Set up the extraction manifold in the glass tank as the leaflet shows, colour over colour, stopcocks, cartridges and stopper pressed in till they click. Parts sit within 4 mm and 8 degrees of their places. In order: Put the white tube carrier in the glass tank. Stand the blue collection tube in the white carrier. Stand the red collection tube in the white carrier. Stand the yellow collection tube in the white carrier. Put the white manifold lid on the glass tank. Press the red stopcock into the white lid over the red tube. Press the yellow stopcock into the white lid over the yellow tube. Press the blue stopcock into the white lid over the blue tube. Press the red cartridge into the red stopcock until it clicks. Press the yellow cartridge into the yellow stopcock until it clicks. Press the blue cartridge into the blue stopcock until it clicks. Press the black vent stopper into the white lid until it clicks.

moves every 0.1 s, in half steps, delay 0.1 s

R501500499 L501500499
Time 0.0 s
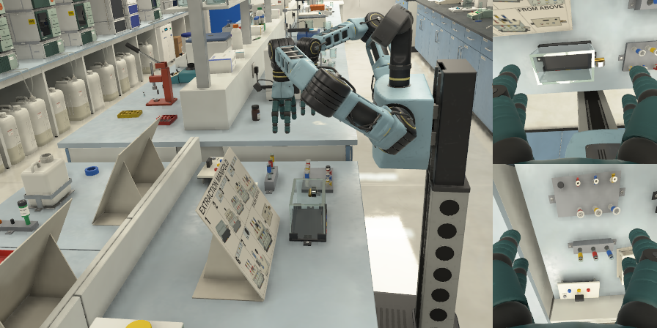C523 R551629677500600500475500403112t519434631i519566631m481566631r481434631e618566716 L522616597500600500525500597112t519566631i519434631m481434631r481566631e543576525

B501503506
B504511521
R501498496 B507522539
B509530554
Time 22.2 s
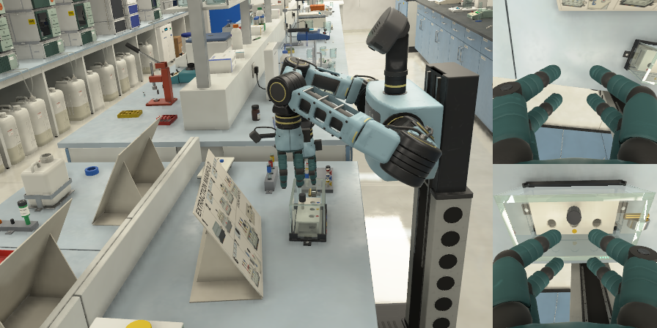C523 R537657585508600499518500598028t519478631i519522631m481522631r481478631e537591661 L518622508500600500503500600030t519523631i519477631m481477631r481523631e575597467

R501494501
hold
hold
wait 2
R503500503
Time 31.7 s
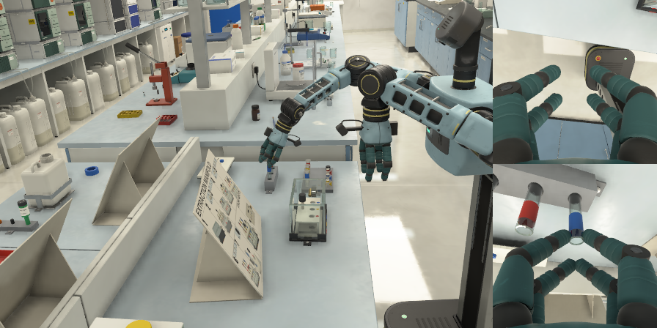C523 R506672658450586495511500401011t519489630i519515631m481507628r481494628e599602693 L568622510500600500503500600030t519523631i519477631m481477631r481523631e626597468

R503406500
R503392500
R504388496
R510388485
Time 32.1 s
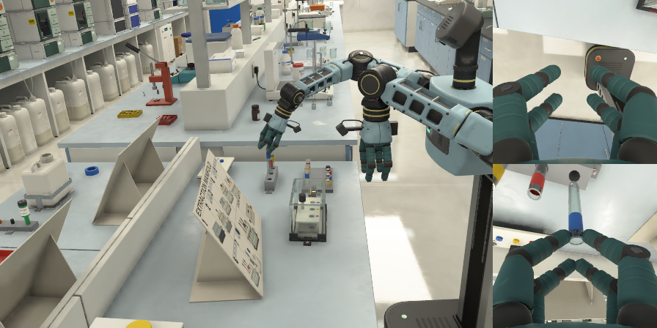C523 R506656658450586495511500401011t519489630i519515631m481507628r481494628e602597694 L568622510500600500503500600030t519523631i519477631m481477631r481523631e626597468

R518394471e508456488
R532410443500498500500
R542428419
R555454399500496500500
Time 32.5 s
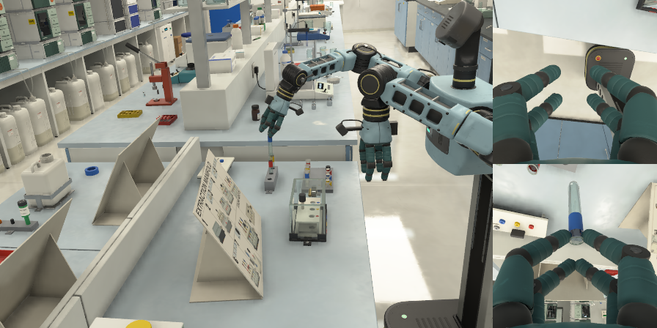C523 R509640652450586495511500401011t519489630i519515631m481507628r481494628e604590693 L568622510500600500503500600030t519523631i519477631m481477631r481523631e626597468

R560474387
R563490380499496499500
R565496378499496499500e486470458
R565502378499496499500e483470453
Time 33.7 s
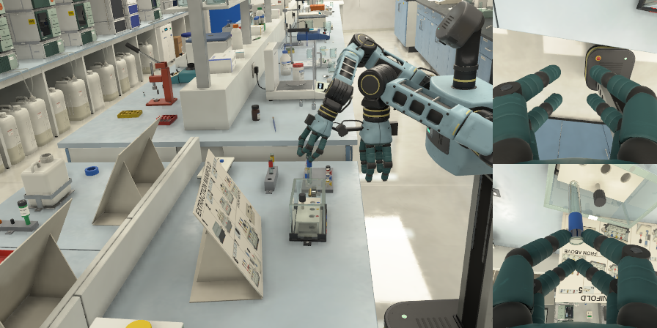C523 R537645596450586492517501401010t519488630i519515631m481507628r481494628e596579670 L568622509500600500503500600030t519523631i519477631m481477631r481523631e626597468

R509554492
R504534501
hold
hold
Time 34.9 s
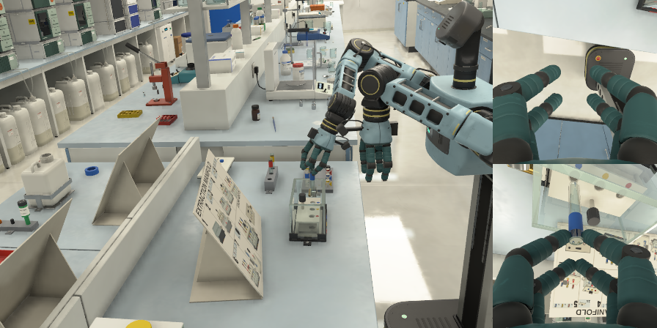C523 R539654595451587491517500402010t519488630i519515631m481507628r481494628e593582667 L568622509500600500503500600030t519523631i519477631m481477631r481523631e626597468

R502504504496500499500
R500510506494500498500
R502522507
R502534504e493510496
R503546503t500507498i500486494
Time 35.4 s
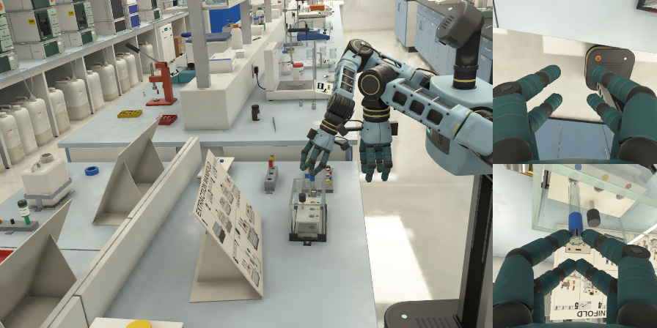C523 R538656595452587489517498402010t519488630i519515631m481507628r481494628e592583668 L568622509500600500503500600030t519523631i519477631m481477631r481523631e626597468

R503554500
R503556500e480544501
R503556503e477566511
R502546504e480568517
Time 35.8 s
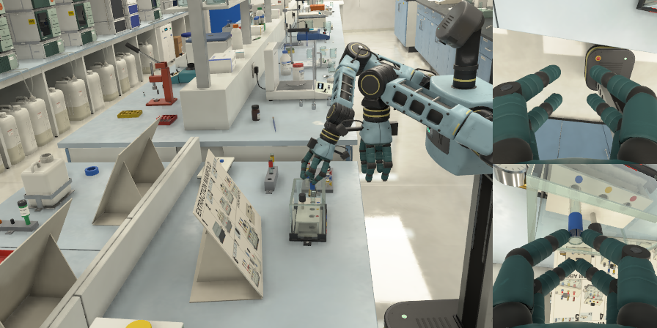C523 R539664595452587489518498402011t519488631i519514630m481507628r481494628e590586667 L568622509500600500503500600030t519523631i519477631m481477631r481523631e626597468

R502534504e485556514
Re492534509
hold
hold
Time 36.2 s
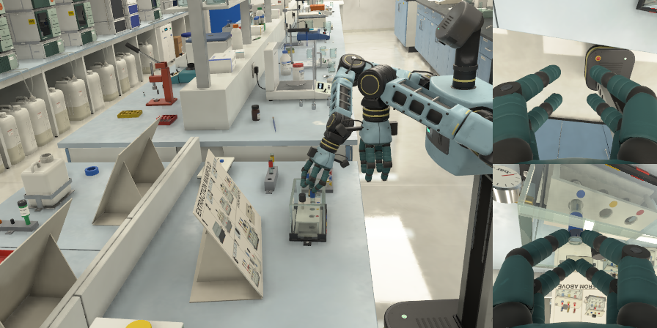C523 R539671595452587489517498402011t519488631i519514630m481507628r481494628e588596669 L568622509500600500503500600030t519523631i519477631m481477631r481523631e626597468

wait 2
Rt500504499i500493498m500498499r500502499
Rt500499500i500499500m500501500r500501500
Rt500498500i500502500m500502500r500498500
Rt500496500i500504500m500504500r500496500
Rt500493500i500506500m500506501r500492501
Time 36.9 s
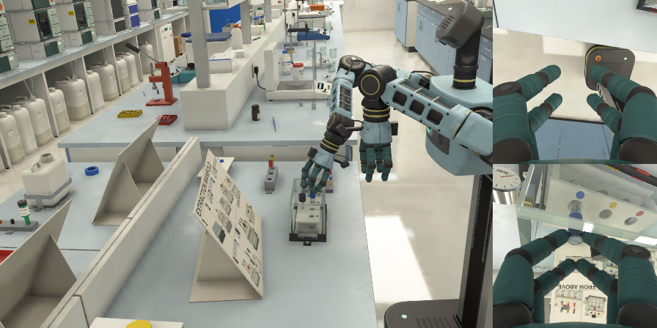C523 R539671595452587489517498402013t519486631i519516631m481508628r481494628e587596670 L568622509500600500503500600030t519523631i519477631m481477631r481523631e626597468

Rt500493500i500506500m500507502r500491502
Rt500493500i500502500m500507502r500491502
Rt500493500i500499500m500506502r500494502
R503490505r500496501
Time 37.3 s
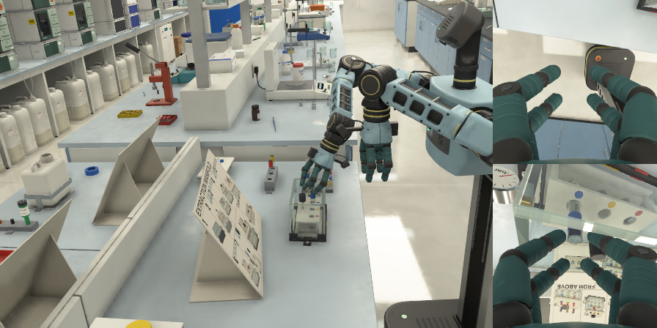C523 R539671595452587489517498402022t518483631i519521631m481515630r481485630e587596669 L568622509500600500503500600030t519523631i519477631m481477631r481523631e626597468

R503470505t500494501
R502442507t500494501
R499414507t500498501
R492404525t500501500i500498500m500498500r500502500
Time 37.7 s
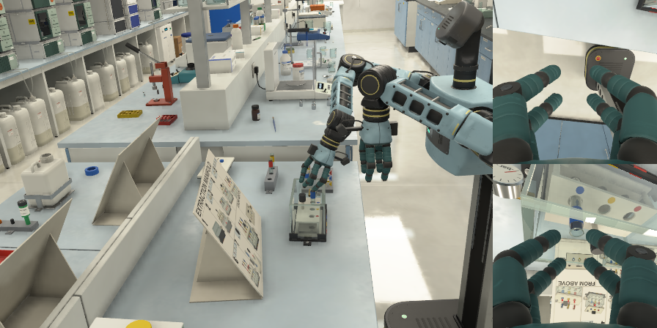C523 R539667595452587489517498402027t518477631i519519631m481519631r481481631e588595670 L568622510500600500503500600030t519523631i519477631m481477631r481523631e626597468

R481410552500502500500t500506498i500493498m500493498r500507498e530468542
R467430586t500502500i500499500m500499500r500501500e535480557
R459452610501504501500t500504499i500495499m500495499r500505499
R452468623t500500501i500501501m500502501r500498501
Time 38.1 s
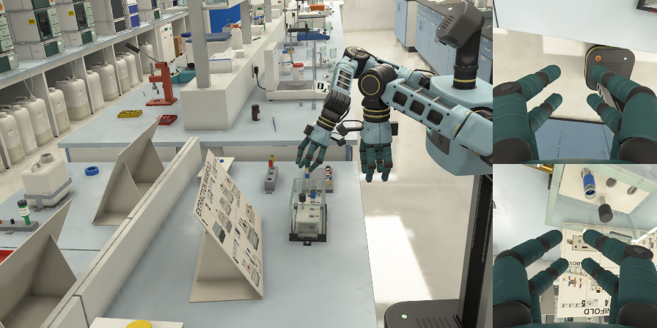C523 R536652602452587490517498401020t518480630i519516630m481515630r481485630e593589677 L568622509500600500503500600030t519523631i519477631m481477631r481523631e626597468

R450478629501504501500t500501500i500503501m500504501r500496501
R449480631503504500500t500500501
R450482632503504500500
R450486632e534514546
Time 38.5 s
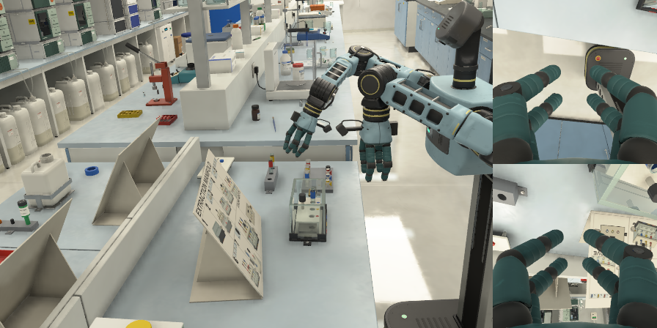C523 R527648623451587491515498401021t518481631i519517631m481518631r481482631e600592689 L568622509500600500503500600030t519523631i519477631m481477631r481523631e626597468

R451494631501504501500
R451508631503504503500
R451522628503506503500
R454540625
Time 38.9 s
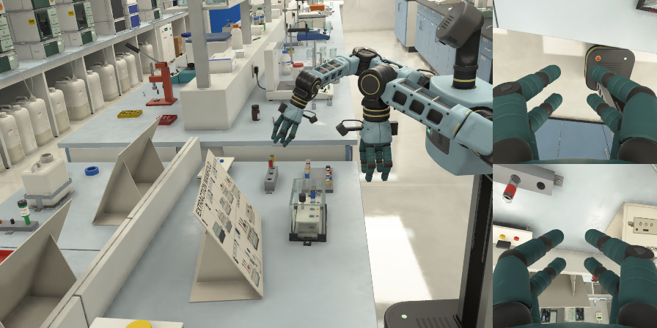C523 R519646644451587492514499401022t518481631i519519631m481519631r481481631e605595697 L568622509500600500503500600030t519523631i519477631m481477631r481523631e626597468

R455554620501504501500
R462570603501504501500
R472586577
R484590545e489530498
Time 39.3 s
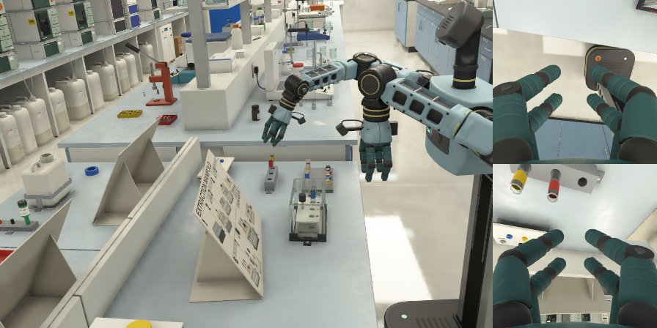C523 R510654665451587494512499401022t518481631i519519631m481519631r481481631e607601701 L568622510500600500503500600030t519523631i519477631m481477631r481523631e626597468

R493582520
R500566506
R503552500
R504536498
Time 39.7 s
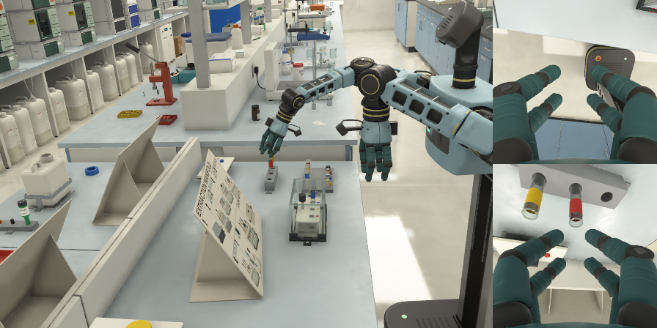C523 R508668670450587495511500401022t518481631i519519631m481519631r481481631e606605700 L568622510500600500503500600030t519523631i519477631m481477631r481523631e626597468

hold
hold
hold
hold
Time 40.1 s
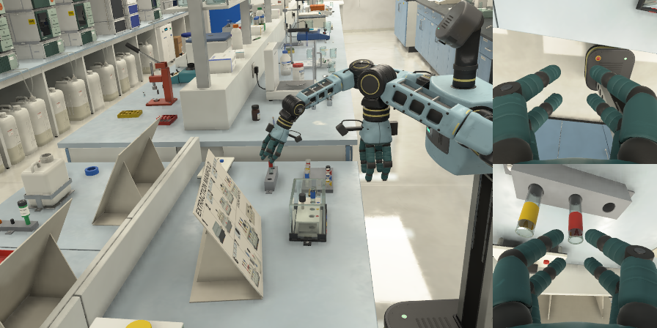C523 R508673670450587495511500401022t518481631i519519631m481519631r481481631e605607700 L568622510500600500503500600030t519523631i519477631m481477631r481523631e626597468

hold
hold
R501500499
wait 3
Rt500506500i500495500m500495500r500505500
hold
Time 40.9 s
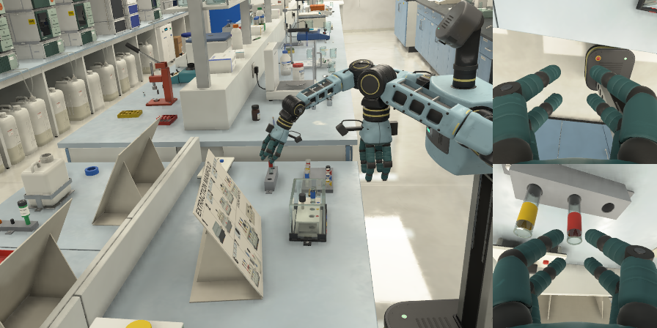C523 R508673670450587495511500401022t518481631i519519631m481519631r481481631e605607700 L568622510500600500503500600030t519523631i519477631m481477631r481523631e626597468

Rt500506500m500495500
Rt500504500i500495500m500495500r500505500
Rt500503499i500496499m500497499r500503499
Rt500506497i500490496m500493497r500507497
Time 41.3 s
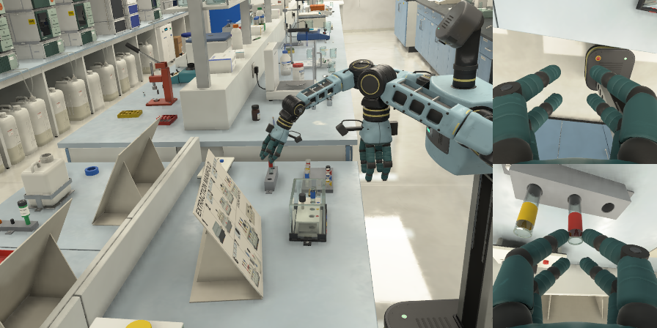C523 R508673670450586495511500401013t518486632i519515632m481513631r481487631e605607700 L568622510500600500503500600030t519523631i519477631m481477631r481523631e626597468

Rt500509496i500486494m500490495r500510495
Rt500508496i500487494
R503494500t500509496i500486494m500493497r500507497
R503476500r500505498
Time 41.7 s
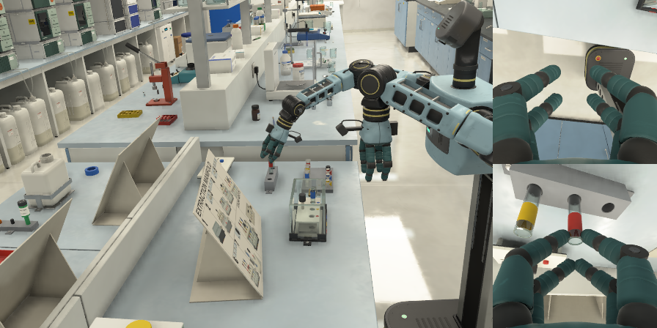C523 R508673670450587495511500401011t518487631i519514631m481506628r481493628e605607700 L568622510500600500503500600030t519523631i519477631m481477631r481523631e626597468

R503452500t500509497
R503424500
R503402497
R506390484
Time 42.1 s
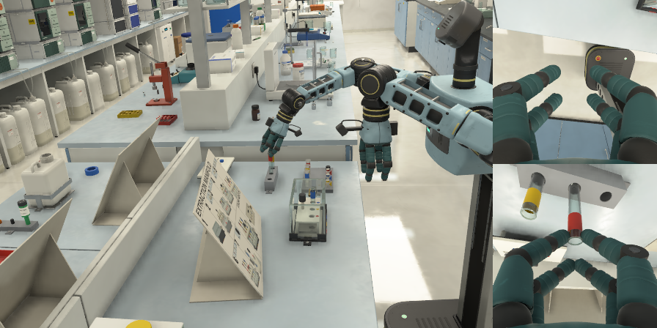C523 R508665670450586495511500401010t518487631i519514631m481506628r481494628e606605701 L568622510500600500503500600030t519523631i519477631m481477631r481523631e626597468

R511392464
R520412429e495456482
R528434399500498500500
R535456376
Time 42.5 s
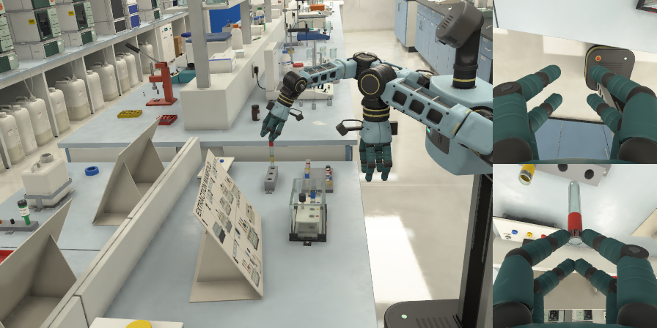C523 R510648663450586495511500401010t518487631i519514631m481506628r481494628e607599700 L568622510500600500503500600030t519523631i519477631m481477631r481523631e626597468

R537468367499496499500
R538474366
R540478364499496499500
R540478364e465468440
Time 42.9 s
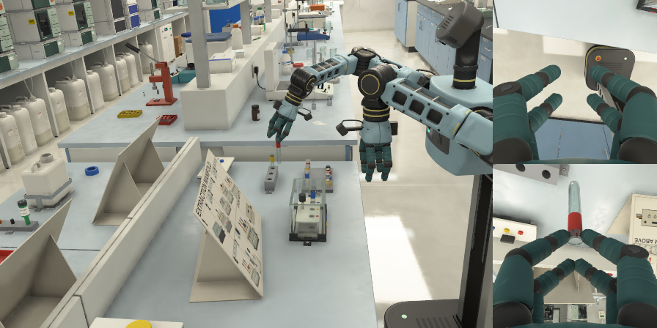C523 R516643641450587494512500401010t518487631i519514631m481506628r481494628e603593694 L568622509500600500503500600030t519523631i519477631m481477631r481523631e626597468

R540478364500496500500e465466434
R540480364e464468426
R540482364500496500500e465472421
R540488364
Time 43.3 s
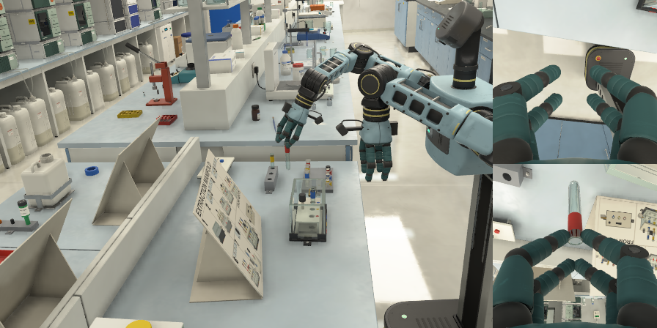C523 R522640618450587494514500401010t518487631i519514631m481506628r481494628e597588684 L568622509500600500503500600030t519523631i519477631m481477631r481523631e626597468

R540496364497496500500
R540506364497496500500
R538516366
R539524369500496500500
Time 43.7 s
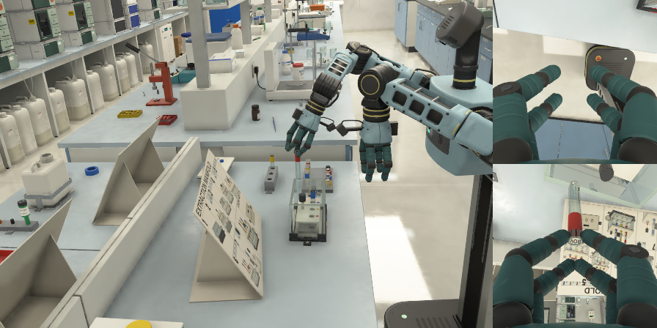C523 R528639595451587492515500401010t518487631i519514631m481506628r481494628e592585669 L568622509500600500503500600030t519523631i519477631m481477631r481523631e626597468

R538532376
R532546400
R523558432
R512562465e491522465
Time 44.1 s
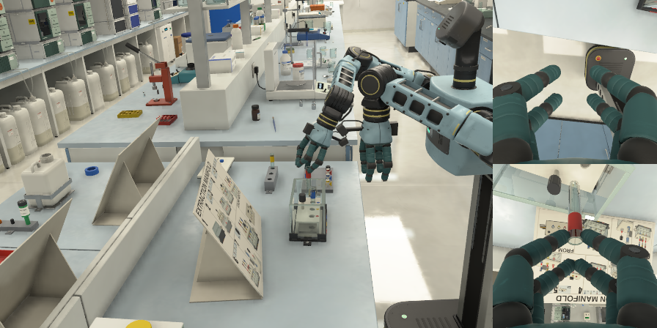C523 R534645575451587493517501401010t518487631i519514631m481506628r481494628e588586652 L568622509500600500503500600030t519523631i519477631m481477631r481523631e626597468

R506556487e493518483
R503536500499498501500
R503518503
hold
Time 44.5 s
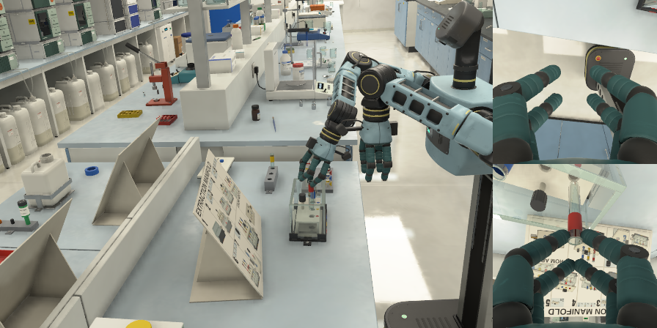C523 R535654572451587492517500401010t518487631i519514631m481506628r481494628e587589647 L568622509500600500503500600030t519523631i519477631m481477631r481523631e626597468

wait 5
R502498504
hold
hold
hold
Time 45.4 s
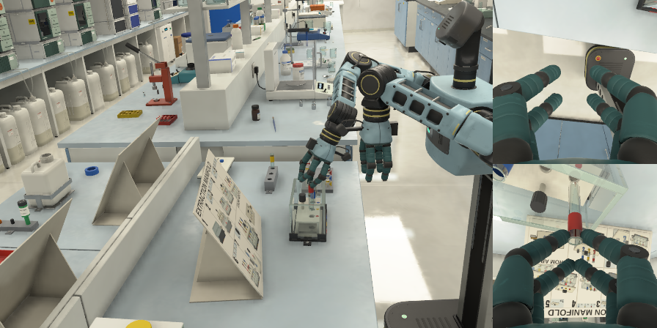C523 R535654572451586491517500402010t518487631i519514631m481506628r481494628e587589648 L568622509500600500503500600030t519523631i519477631m481477631r481523631e626597468

R503510503499500499500
R503524503496500499500
R503542503
R503552503
